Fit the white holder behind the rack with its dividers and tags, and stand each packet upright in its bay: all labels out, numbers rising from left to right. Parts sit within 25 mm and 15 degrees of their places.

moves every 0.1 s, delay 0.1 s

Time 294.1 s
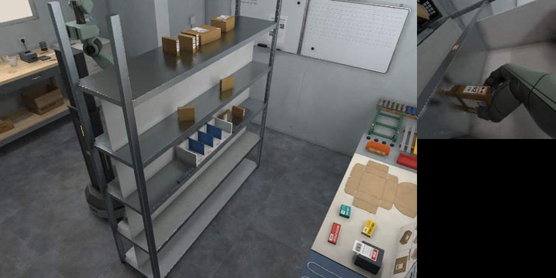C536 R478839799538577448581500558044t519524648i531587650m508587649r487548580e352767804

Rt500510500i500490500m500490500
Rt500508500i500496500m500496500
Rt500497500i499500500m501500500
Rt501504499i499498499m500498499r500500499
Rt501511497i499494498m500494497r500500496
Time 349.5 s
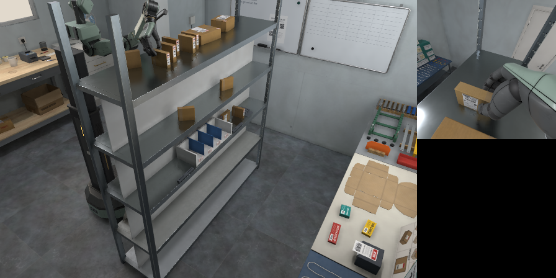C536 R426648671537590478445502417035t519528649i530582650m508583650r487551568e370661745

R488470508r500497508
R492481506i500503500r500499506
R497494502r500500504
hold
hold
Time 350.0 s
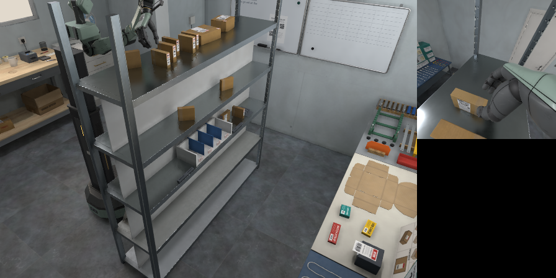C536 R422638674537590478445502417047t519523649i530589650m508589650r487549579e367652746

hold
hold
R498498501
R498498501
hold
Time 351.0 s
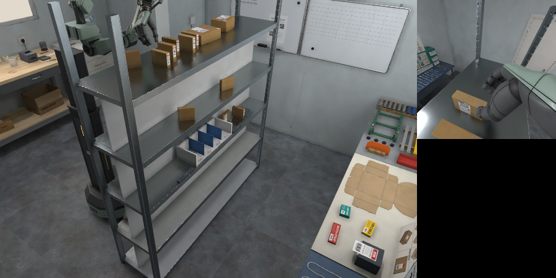C536 R421633675540588473450496414047t519523649i530589650m508589650r487549579e369655746

R509467509488485490500
R506477513492485486500
R503486515495485484500
R499493517497486483500
R496499520499486483500
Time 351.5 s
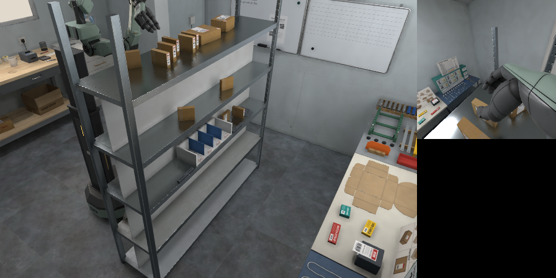C536 R426618681566571473473489404047t519523649i530589650m508589650r487549579e370664744

R492500522500486483500
R486501522501486483500
R480502522501485482500
R475503522501485482500
R466505522501485484500
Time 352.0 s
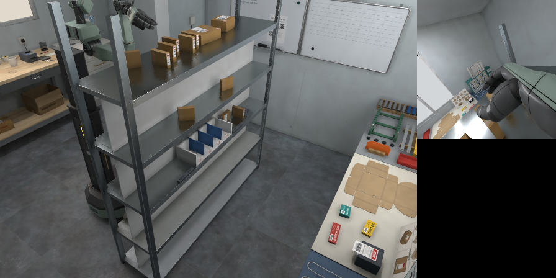C536 R420618694590544493496492400047t519523649i530589650m508589650r487549579e365682734

R458508524500485485500
R456516528500485487500
R458526532501485490500
R466536534503486494500
R475543534504487498500
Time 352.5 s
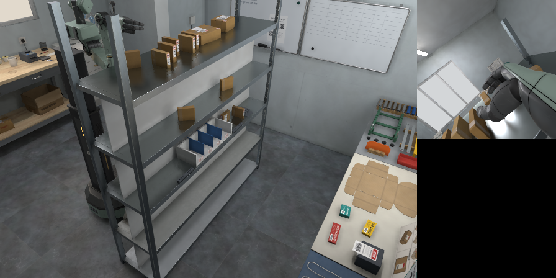C536 R399625711597520516519490402047t519523649i530589650m508589650r487549579e348703719

R483545533504487500500
R489544530505487501500
R496536520505487502500
R502525510505489502500
R503513503503493502500
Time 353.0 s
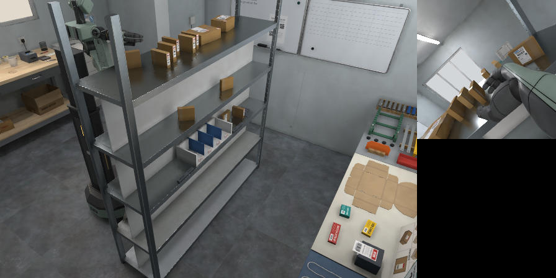C536 R392647727591517538539497408047t519523649i530589650m508589650r487549579e336725719

hold
hold
R500500500500499500500
hold
hold
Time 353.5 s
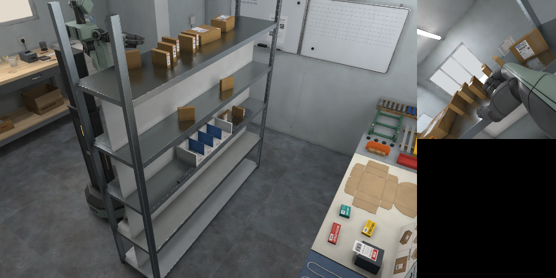C536 R393649727589517543544499410047t519523649i530589650m508589650r487549579e334728719

hold
hold
hold
R501501500
hold
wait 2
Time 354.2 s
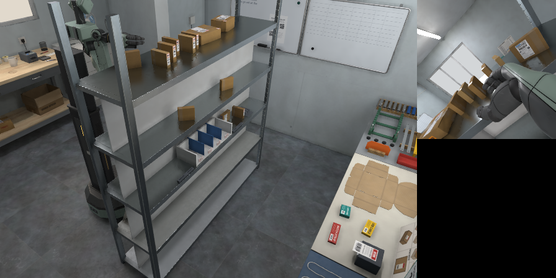C536 R393649727589517543544500410047t519523649i530589650m508589650r487549579e334729719

B499500500
B493500500
B484500500
B474500500
B465500500
B458500500
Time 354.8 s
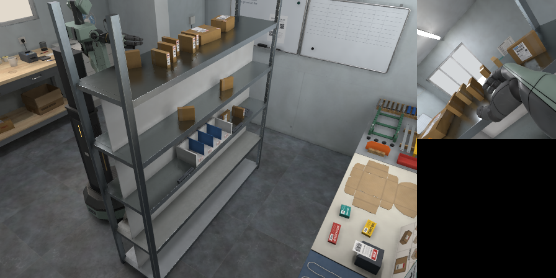C536 R390649723589518543543499410047t519523649i530589650m508589650r487549579e331729714

B452500500
B446500500
B443500500
B441500500
B441500500
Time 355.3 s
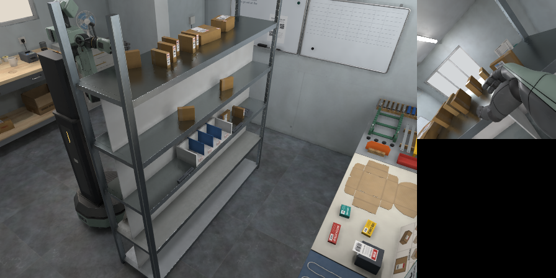C536 R374649699589517543543499410047t519523649i530589650m508589650r487549579e315729691

B442500500
B445500500
B449500500
B455500500
B461500499
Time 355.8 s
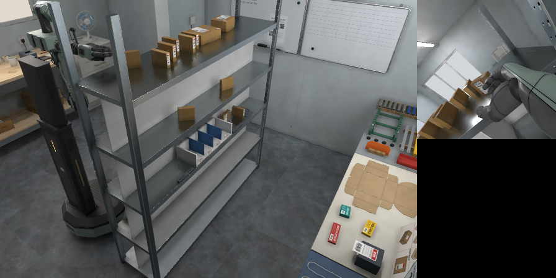C536 R356649673589517543544500410047t519523649i530589650m508589650r487549579e298729665

B470500499
B479500500
B488500500
hold
hold
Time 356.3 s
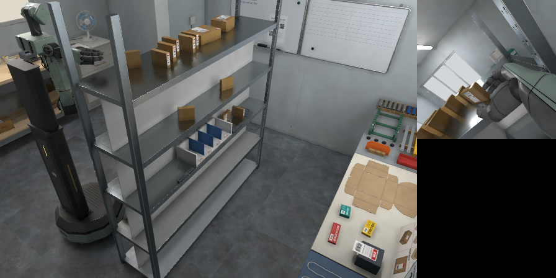C536 R348649660589517543543500410047t519523649i530589650m508589650r487549579e289729653

hold
hold
hold
hold
hold
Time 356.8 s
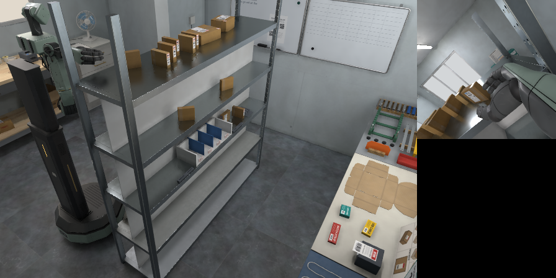C536 R348649660589517543543500410047t519523649i530589650m508589650r487549579e289729653

hold
R510499493
R521499484
R530499475
R534498471501500500500
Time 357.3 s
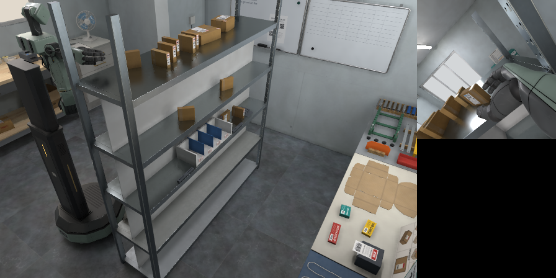C536 R353649657589517543544499410047t519523649i530589650m508589650r487549579e291729654

R531499480
R524501492
R513501499
hold
hold
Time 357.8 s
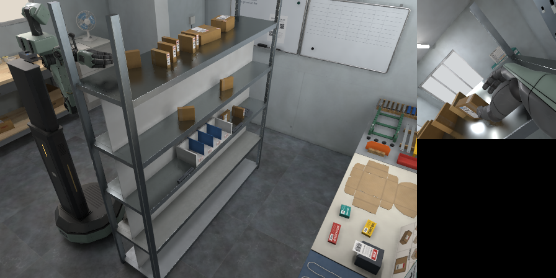C536 R367649648588517544544500410047t519523649i530589650m508589650r487549579e297729658

hold
hold
hold
R509501506
R518503510499500500500
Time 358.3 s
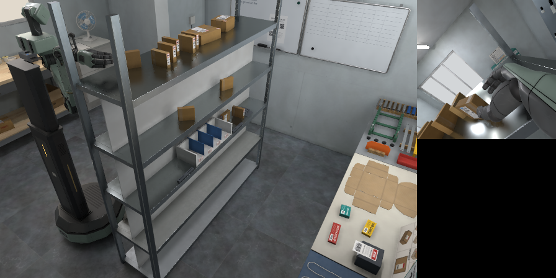C536 R367649648589517543544500410047t519523649i530589650m508589650r487549579e297729658

R524505512
R525505512
R523504511
R518504509
R510502506
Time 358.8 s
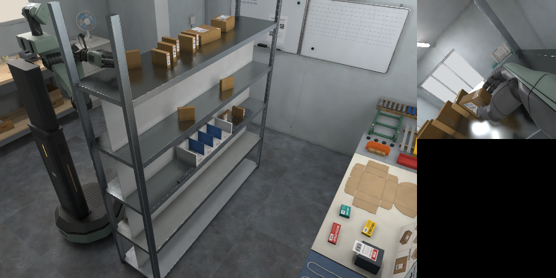C536 R379651654588518543544500410047t519523649i530589650m508589650r487549579e306730666

hold
hold
hold
hold
hold
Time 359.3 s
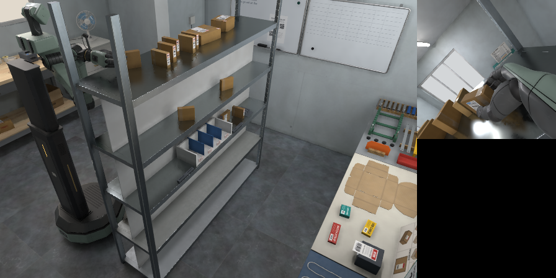C536 R381652656589518543544500410047t519523649i530589650m508589650r487549579e308731668

Rt500504500i500496500m500495500
Rt500507500i500493500m500492500
Rt500510500i500490500m500490500
Rt500511500
Rt500503500i500494500m500494499
Ri500498499m500497498
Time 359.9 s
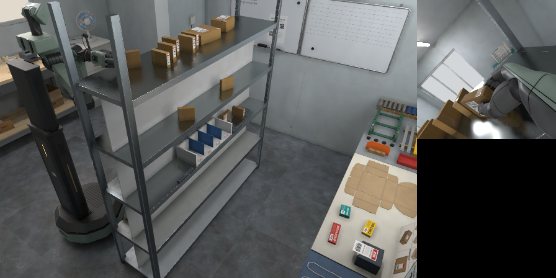C536 R381652656589518543544500410029t519532649i530580650m508580651r487549579e307731668

Rt501508497i500495498m499494497r500500498
Rt502516495i499494498m499493497r500500496
Rt502518495i499493498m499492497
Rr500500497
R500494500i499492498r500500497
